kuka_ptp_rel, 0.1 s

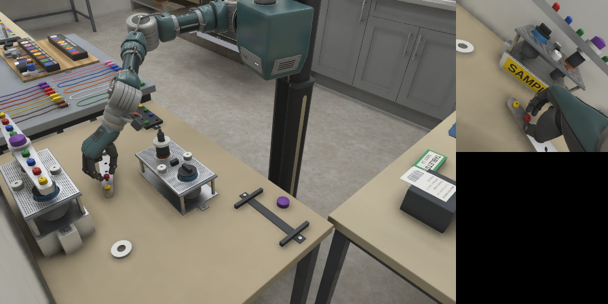R joints 88 6 -103 72 56 -58 68, 646 136 842, 2 0 -100, 98 22 1, 18, tips 15 30 125, 23 63 125, 6 63 125, -10 40 66, -21 39 59. Torso joints 625. Base. Camera 666 937 1458, -36 -71 -60, -89 46 -1

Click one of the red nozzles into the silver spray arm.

GRIP(18.4)
